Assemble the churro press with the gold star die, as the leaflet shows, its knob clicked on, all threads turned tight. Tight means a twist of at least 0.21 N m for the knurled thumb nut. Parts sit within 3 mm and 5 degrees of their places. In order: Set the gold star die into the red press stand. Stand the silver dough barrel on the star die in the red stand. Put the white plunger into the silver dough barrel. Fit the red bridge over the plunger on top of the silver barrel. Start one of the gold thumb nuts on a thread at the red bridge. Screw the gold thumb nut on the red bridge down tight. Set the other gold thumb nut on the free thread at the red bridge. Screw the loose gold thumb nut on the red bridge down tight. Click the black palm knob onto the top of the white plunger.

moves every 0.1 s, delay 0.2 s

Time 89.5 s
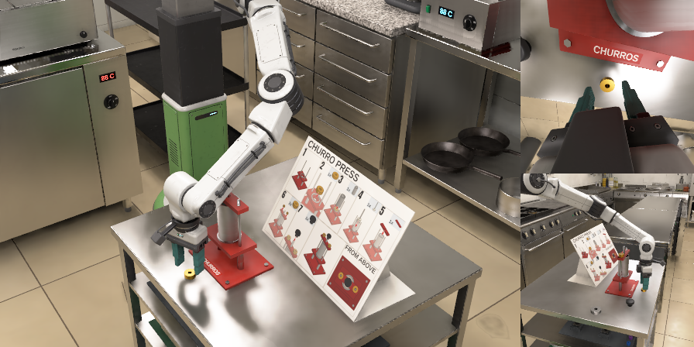C531 R454765576500600500584500446052e512664616

R499514500500500500460
R500509500500500500460
R500503500500500500460
hold
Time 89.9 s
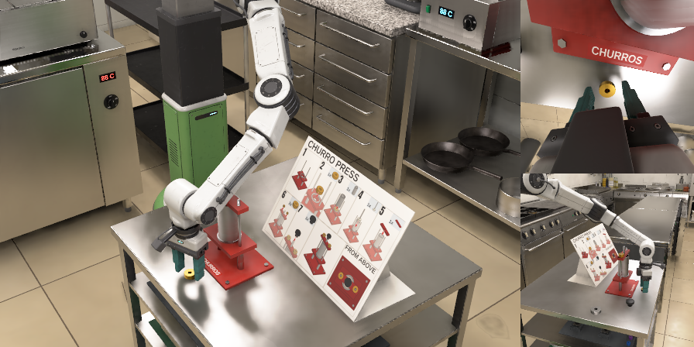C531 R454771576500600500584500446052e510667617

R500500500
hold
R500500501500500500460
R500500501500500500460
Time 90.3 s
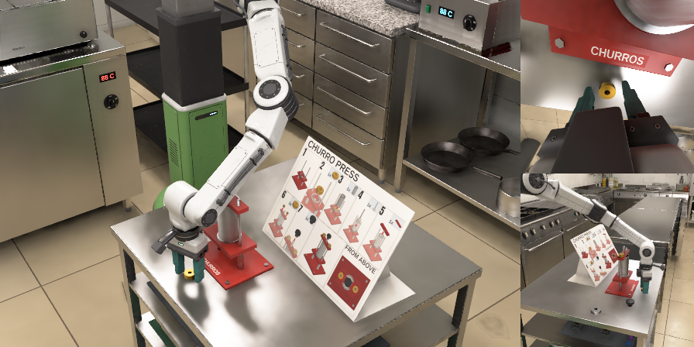C531 R454772576500600500584500446050e510668617

hold
hold
hold
hold
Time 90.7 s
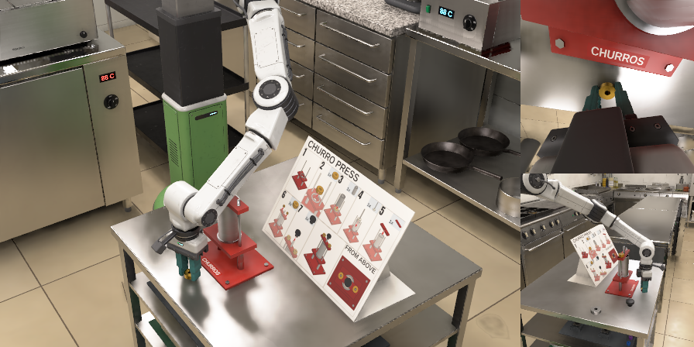C531 R454772576500600500584500446028e510668617

R500491500
R501480500e507484493
R502464500500499500500
R503452500500497500500
R507447501500494500500
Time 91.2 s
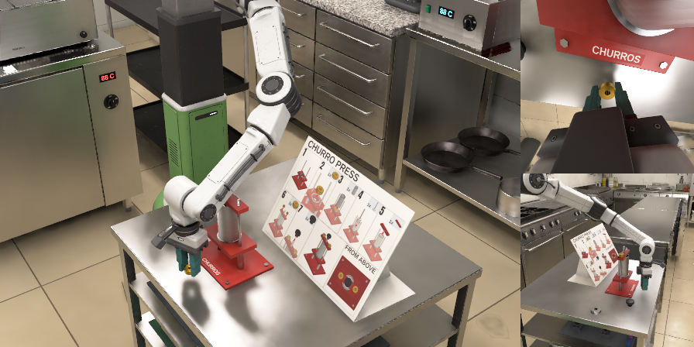C531 R454764576500600500584500447028e513662615

R511446502501491500500e526464495
R515448503501488500500
R518449504501485500500
R521453505501483500500
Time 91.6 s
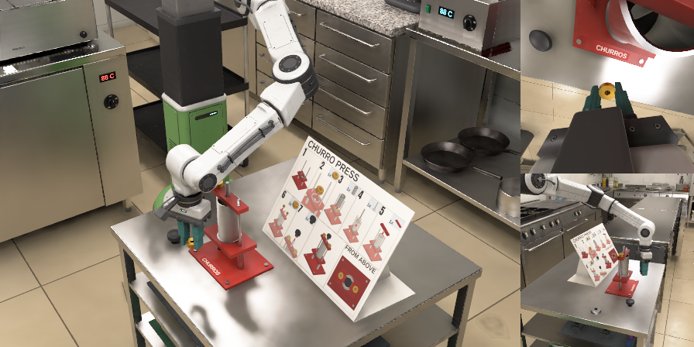C531 R459742577500600499590500457028e524647613

R523456504500482499500e527469505
R523459504500481499500e524471506
R523459504501481500500e526472509
R523459504501481500500
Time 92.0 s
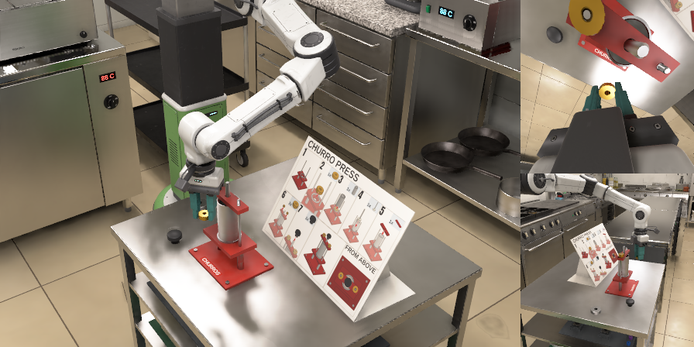C531 R468723579500600499598500482028e536635615

R522459504500482500500
R522461505500482500500e523474513
R523465505500482500500e522475514
R522477504501483500500e519483513
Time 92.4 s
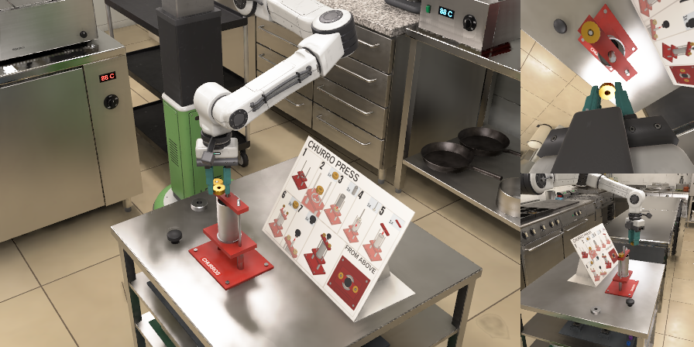C531 R478706581500600499600500510028e546624621

R519493503501484500500e513493509
R513516503500488500500
R508532502500493500500
R504534501
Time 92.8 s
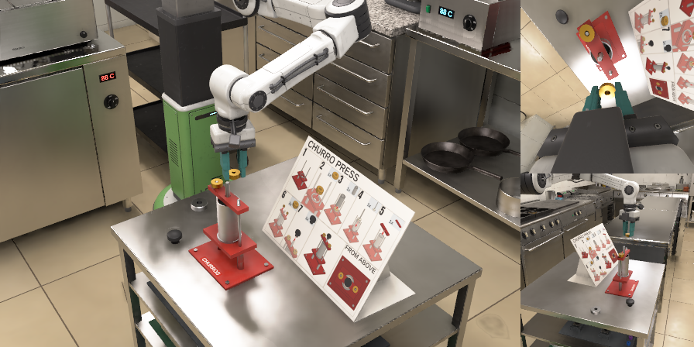C531 R486702582500600500595500532028e553620625

R501525500
R500513500
hold
hold
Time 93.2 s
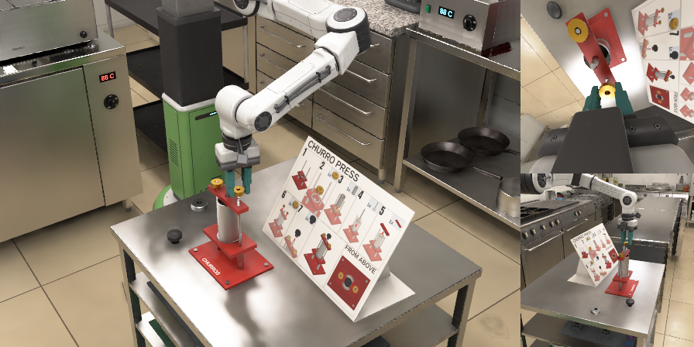C531 R487714583500600501594500534028e552628625

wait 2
R499502500e499496499
R499505500e497499498
R499508500
R500509501
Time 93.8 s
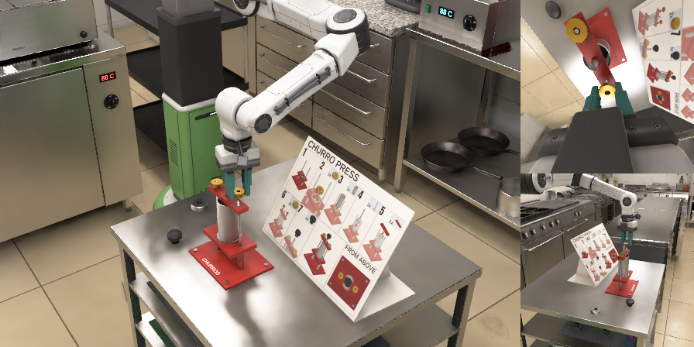C531 R487714582500600500594500534028e552628624

R500509500
R500508500
R500505500
hold
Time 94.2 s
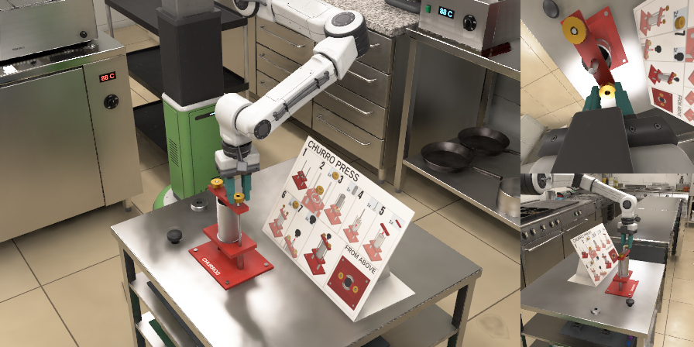C531 R486718582500600500594500534028e551630624

hold
R500501500499519500500
R500501500499538500500e500499500
R500501500500547500500
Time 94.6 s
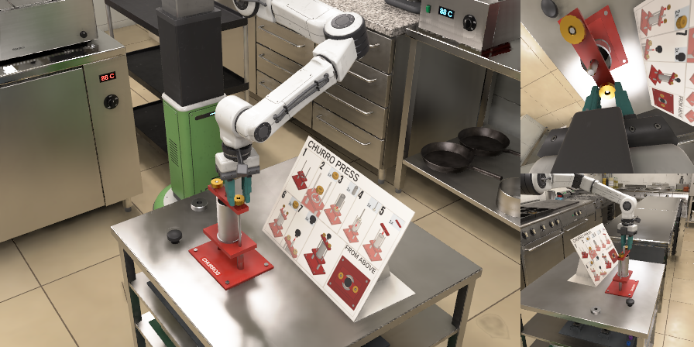C531 R487719582500600500597500524028e552631624

R500501500500548500500e500499500
R500501500500547500500
R500501500500543500510
R500501500500528500508e500500500
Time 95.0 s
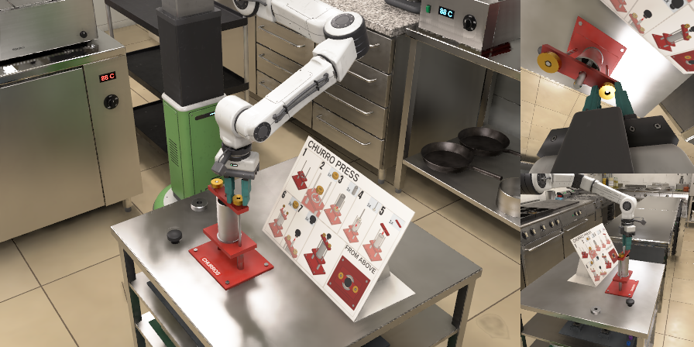C531 R486719582500600500594500466028e551630624

R500501500500513500500
hold
hold
hold
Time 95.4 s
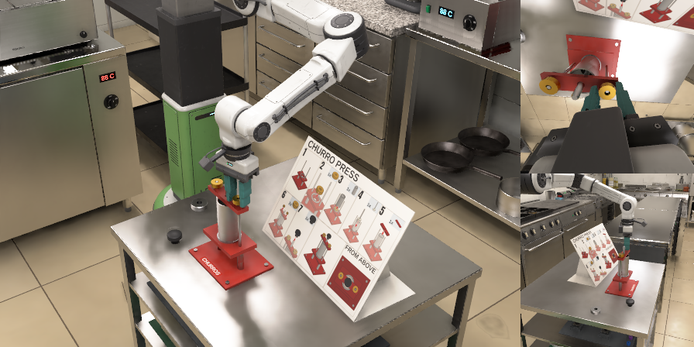C531 R486719582500600500577500436036e551630624

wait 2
R500499501500477500500
R500499501500454500500e500500500
R500499501500444500500
R500499500500443500500e500499500
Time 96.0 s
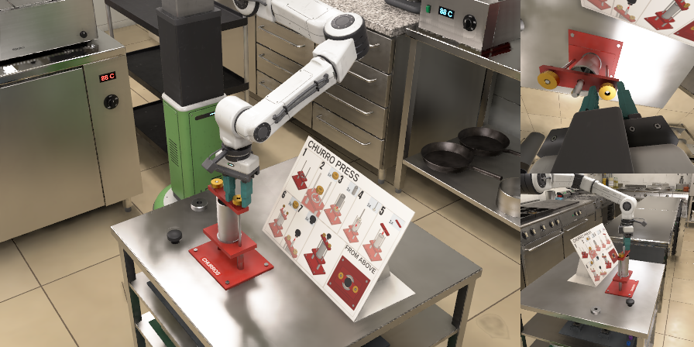C531 R486719583500600500589500454036e551631624

R500499500500442500500
R500499500500442500500e500499500
R500500500500443500500
R501500500500443499500e499499499
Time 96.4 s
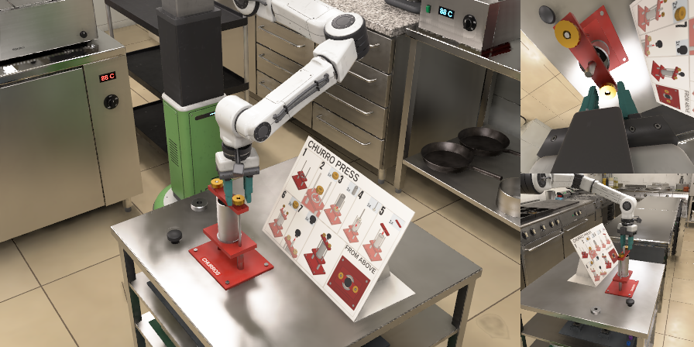C531 R486719583500600500589500545036e552631624

R500500500500443500500
R500499500500443500500e500500500
R500499501500443500500
R500500500500443500500e500499500
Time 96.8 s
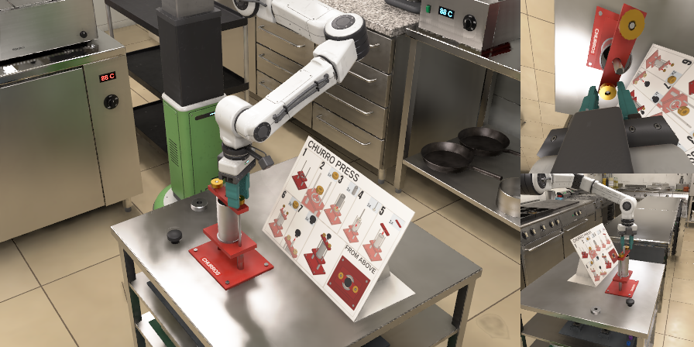C531 R486719583500600500527500596036e552631624

R500500500500443500500
R500499500500442500500e500501500
R500500501500442500500
R500500500500443500500e500500500
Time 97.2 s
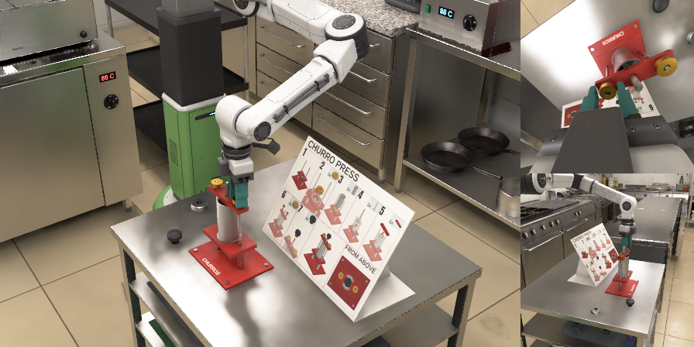C531 R486719583500600500447500585036e552632624

R500500500500443500500
R499499500500443500500e500500500
R500500500500443500500
R500499500500443500500e500500500
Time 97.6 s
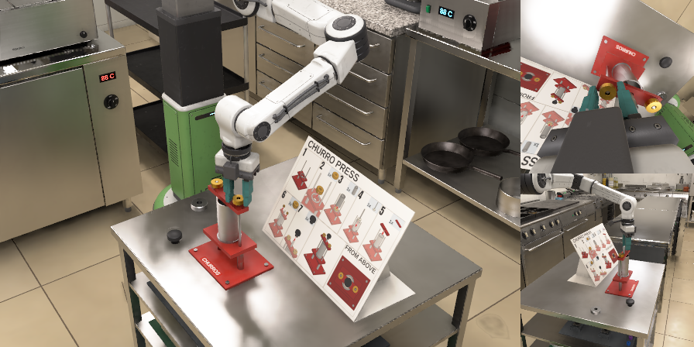C531 R487719583500600500402500518036e552632624

R500500500500443500500
R499500501500443500500e500501500
R499500501500442501500
R500499500500442500500e500501500
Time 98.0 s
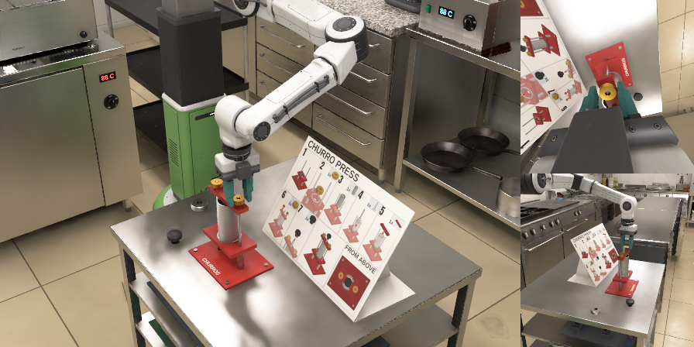C531 R486719583500600500421500439036e552633624

R501500500500443500500
R500500500500444500500e500500500
R500500501500446500500
R500499500500452500500
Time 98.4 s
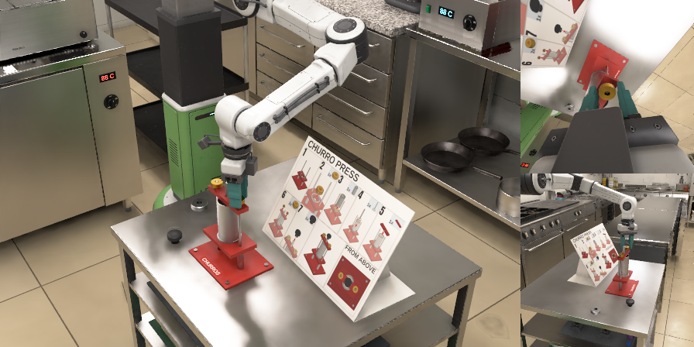C531 R487719583500600500492500400036e552634625

R500500500500468500500
R500499500499484500481e500498500
R499499500500494500500
R499500500500498500500
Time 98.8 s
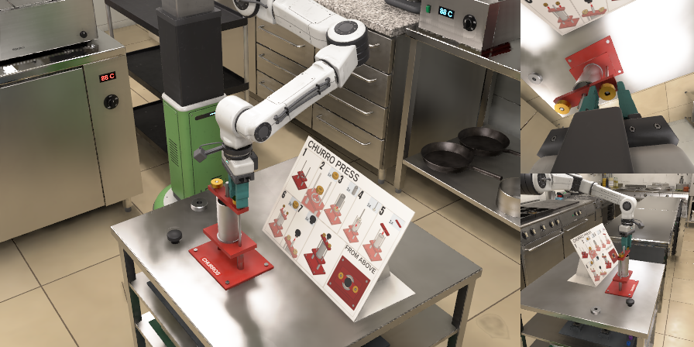C531 R487719583500600500540500408036e553635625

R500500500500499500500
hold
hold
R500499500
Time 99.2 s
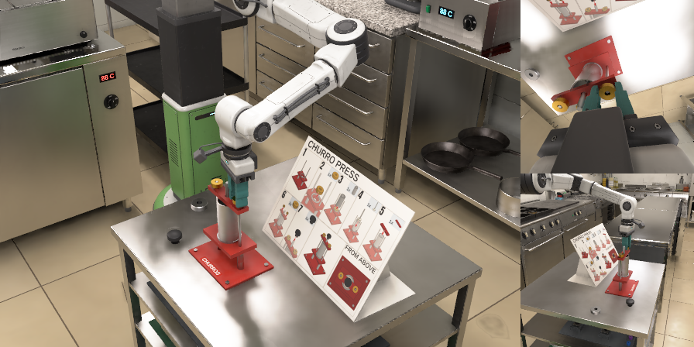C531 R486719583500600500542500409029e552634625

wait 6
R500498500500523500500
R500499500500546500500e499497499
R500499500500556500500
R500499500500557500500e499497499
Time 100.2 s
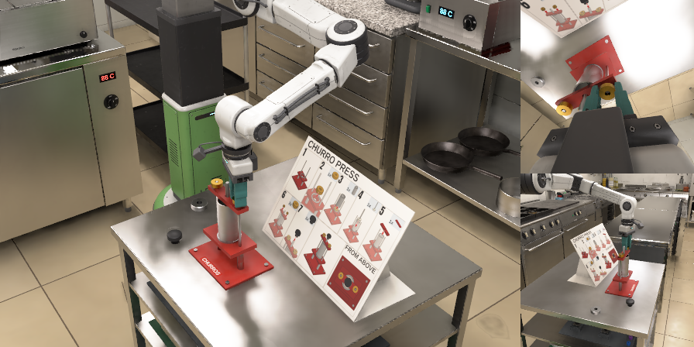C531 R486719583500600500511500401028e552634625

R500499500500558500500
R500498500500558500500e499496499
R500498500500557500500
R500499500500557500500e499496499
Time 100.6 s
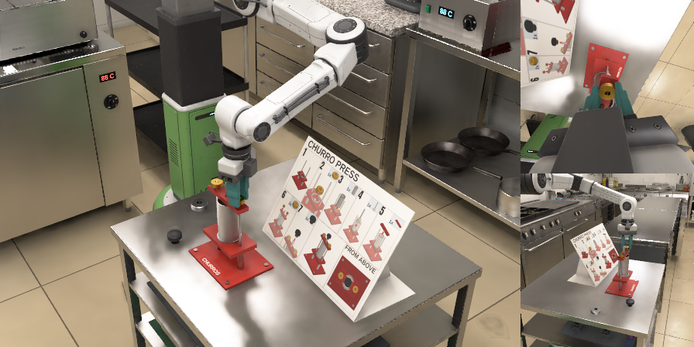C531 R486719583500600500434500425028e552633625

R500499500500557500500
R500499500500558500500e499496499
R500499500500557500500
R500499500500557500500e499496499
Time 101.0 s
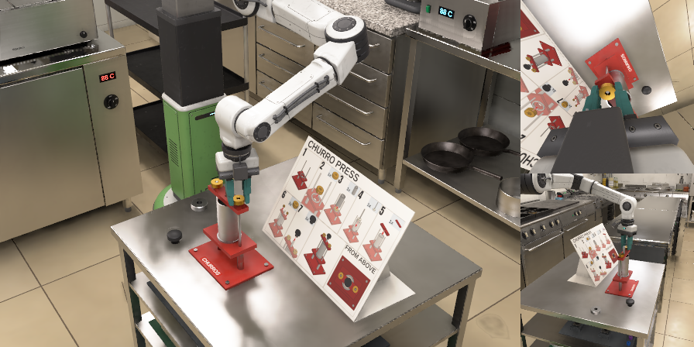C531 R486719583500600500400500498028e552632624

R500499500500557500500
R500499500500558500500e499497499
R500499500500558500500
R500499500500557500500e500499500
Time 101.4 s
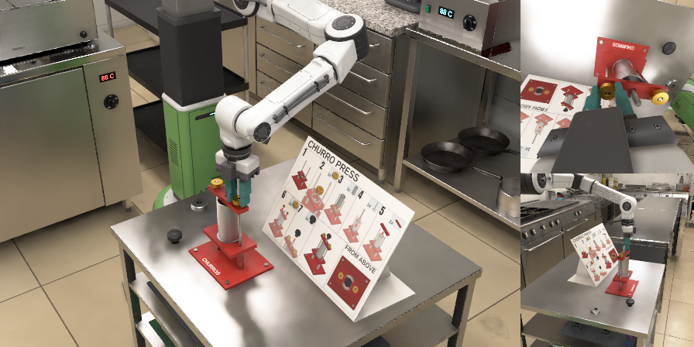C531 R487719583500600500432500573028e552631624

R500499500500557500500
R500498500500557500500e500497500
R500498500500557500500
R500499500500558500500e499496499
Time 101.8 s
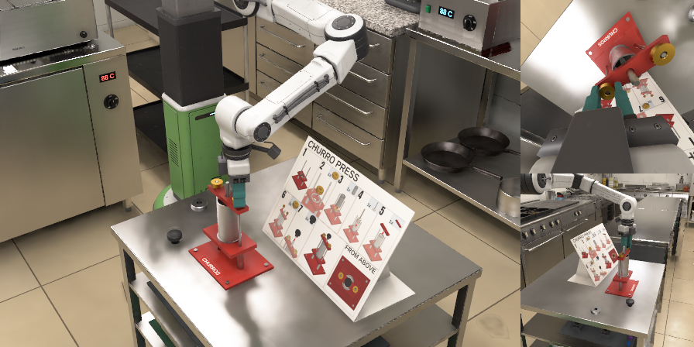C531 R487719583500600500508500600028e552631624

R500499500500558500500
R500499500500557500500e500499500
R500499500500557500500
R500499500500557500500e499497499
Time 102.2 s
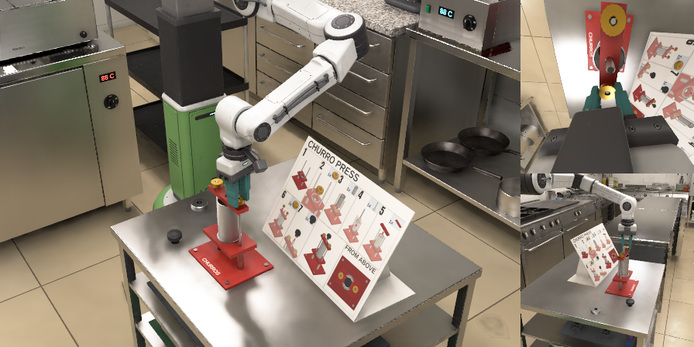C531 R486719583500600500579500561028e552631624

R500499500500557500500
R500499500500557500500e500498500
R500499500500557500500
R500499500500552500510e499497499
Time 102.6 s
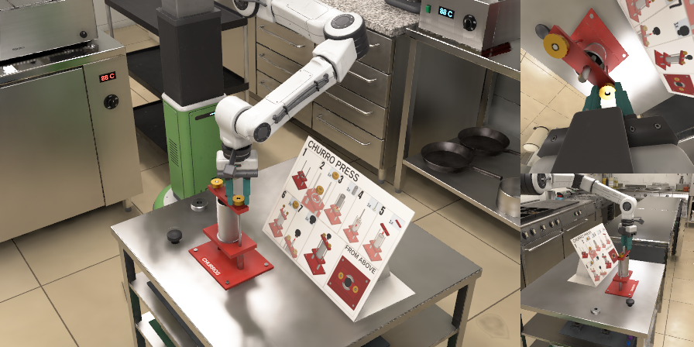C531 R486719583500600500598500483028e551631624

R500499500500534500508
R500498500500515500500
hold
hold
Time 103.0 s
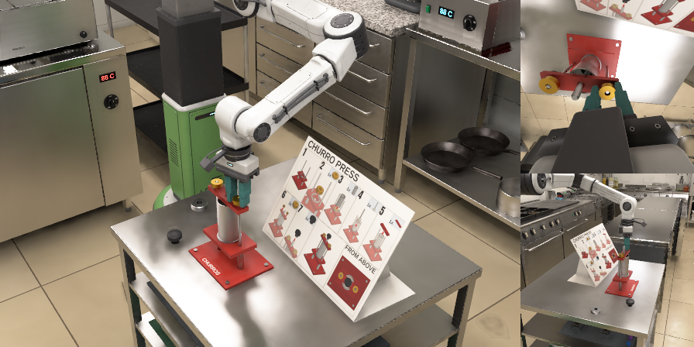C531 R486719583500600500578500437029e551630624

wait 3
R500500500
hold
R500501500
hold
hold
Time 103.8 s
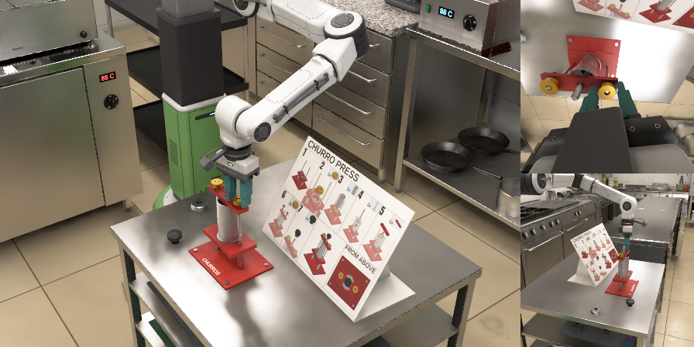C531 R487719582500600500577500436036e551630624

hold
R500500501500477500500
R500500501500454500500e500499500
R500499500500444500500
R499499500500443500500
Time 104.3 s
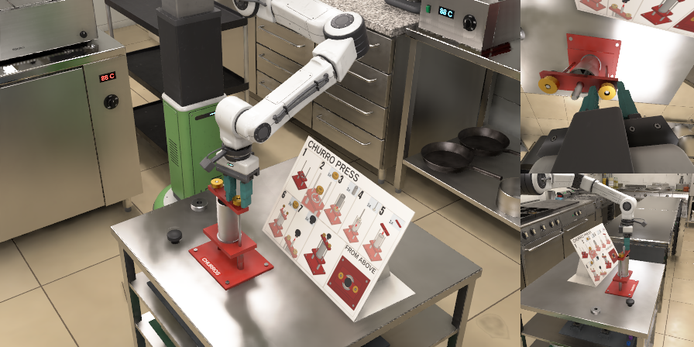C531 R487719583500600500589500454036e551630624

R500500500500442500500e500500500
R500500500500442500500
R500499500500443500500
R500500501500443500500e500501500
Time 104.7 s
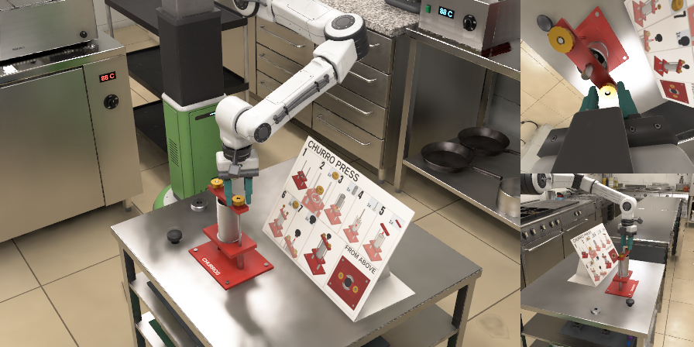C531 R487719582500600500594500535036e551631624

R500499500500443499500
R500499500500443499500e500499500
R500500500500443500500
R500500500500443500500e500501500
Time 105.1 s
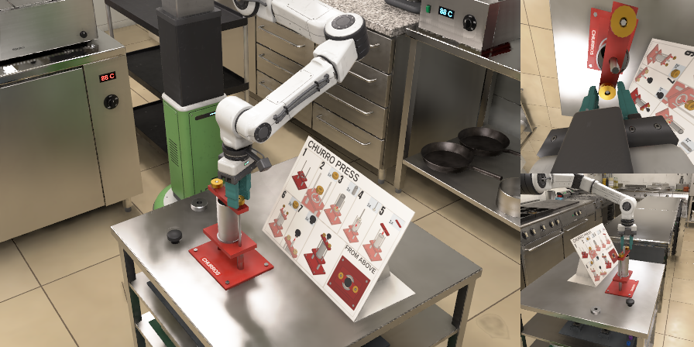C531 R486719583500600500547500588036e552631624

R500500501500442500500
R500499501500442500500e500500500
R500500500500443500500
R500500500500443500500e500501500
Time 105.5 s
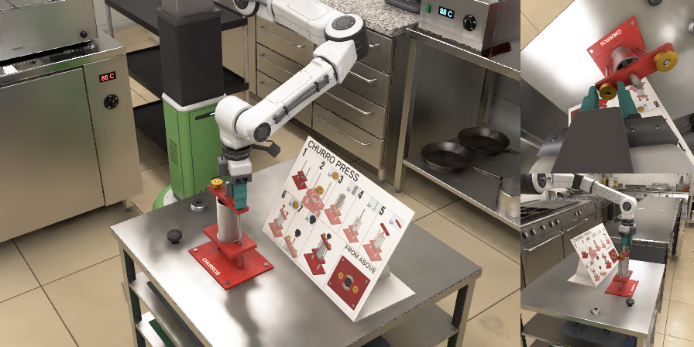C531 R487719583500600500456500590036e552632624

R500500500500443500500
R500499500500443500500e500499500
R499499500500443500500
R499500500500443500500e500501500
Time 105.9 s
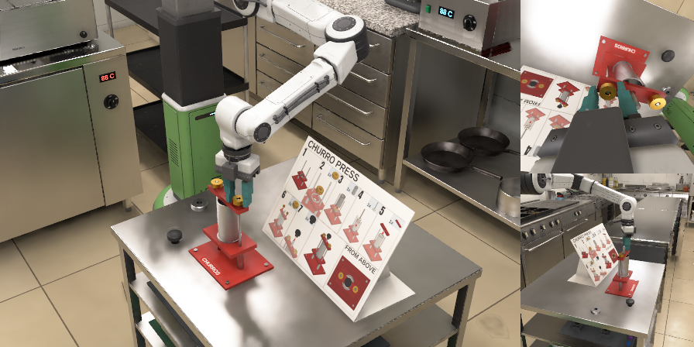C531 R487719583500600500404500528036e552632624

R500500501500442500500
R500499500500442500500e500501500
R500499500500443500500
R500500500500443500500e501502501
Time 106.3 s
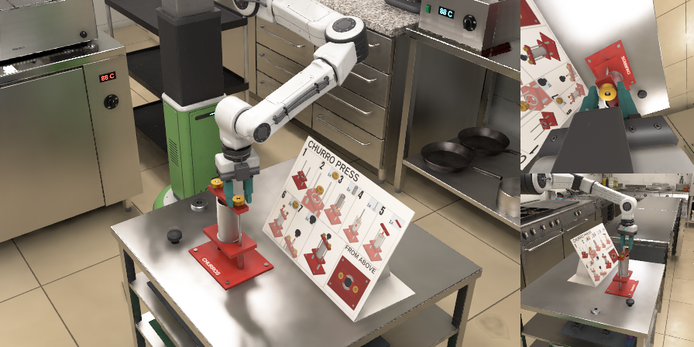C531 R487719583500600500415500447036e552633625

R500500501500443500500
R500500500499443500500e500501500
R500500500499446500500
R500499500500452500500e500500500
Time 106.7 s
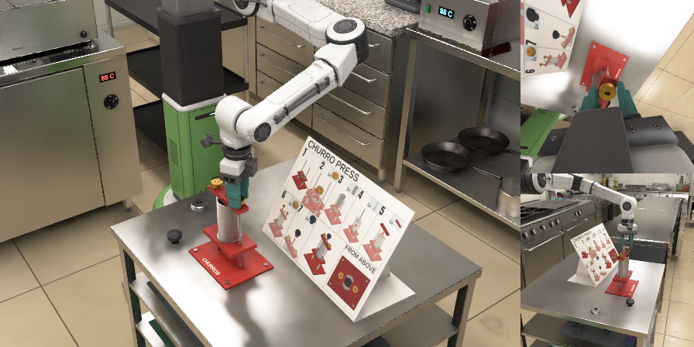C531 R487719583500600500482500402036e552634625

R500499500500468500500
R499500500500484500481
R499500501500494500500
R500499500500498500500
